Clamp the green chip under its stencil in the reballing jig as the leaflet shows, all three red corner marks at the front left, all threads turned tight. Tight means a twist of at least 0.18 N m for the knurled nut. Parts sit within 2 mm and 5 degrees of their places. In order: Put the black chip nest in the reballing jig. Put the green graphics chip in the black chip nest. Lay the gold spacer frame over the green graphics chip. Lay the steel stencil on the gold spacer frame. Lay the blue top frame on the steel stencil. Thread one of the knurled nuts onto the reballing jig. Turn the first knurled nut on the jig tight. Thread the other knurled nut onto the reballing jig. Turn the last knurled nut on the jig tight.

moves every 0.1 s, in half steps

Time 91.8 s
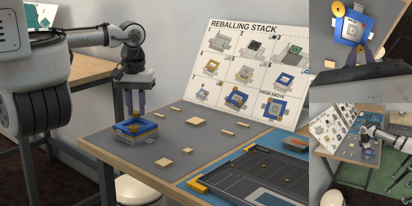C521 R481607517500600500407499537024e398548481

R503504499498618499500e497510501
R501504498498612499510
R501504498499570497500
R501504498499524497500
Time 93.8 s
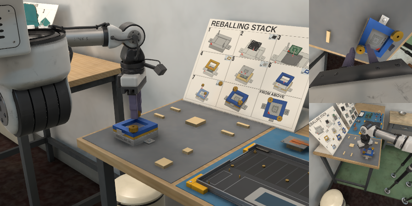C521 R480608517500600500490500400034e398545481

R502498501500380500500e503484499
R500498500500380500500
R498500499500382500500
R500502500500382500500e503486499
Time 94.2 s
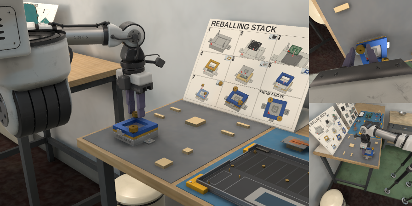C521 R481608517500600500572500431034e398543481

R500500500500380500500
R500498500500380500500e503484499
R500500500500382500500
R500500500499382502500e504482500
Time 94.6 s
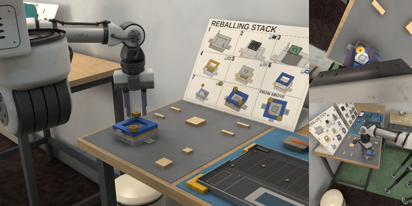C521 R481608517500600500599500513034e399540481

R500500500499382502500
R500500500500382500500e503480497
R500500500500380500500
R500500500500380500500e503478497
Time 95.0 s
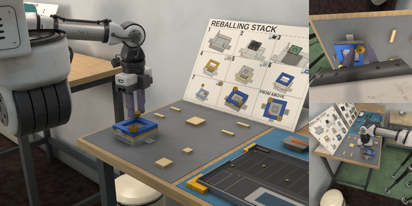C521 R481607517500600500551500586034e400536480

R500500500500382500500
R500500500502390501466e505480498
R500500500500430500500
hold
